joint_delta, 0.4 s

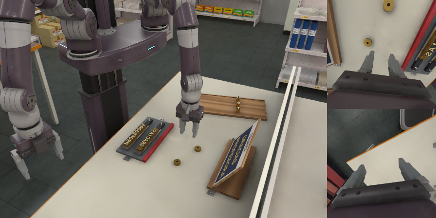R joints 55 47 7 102 0 24 -55, 294 -521 173, -1 1 -100, 0 100 1, 94. L joints -28 69 2 91 0 18 135, 433 -13 62, -1 1 -100, -96 -29 1, 42. Torso joints 884. Base. Camera 945 -686 751, -57 59 -57, 73 69 -2

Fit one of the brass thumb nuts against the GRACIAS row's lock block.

R501500500500500500499500 L533608458333494597472500 B500500500
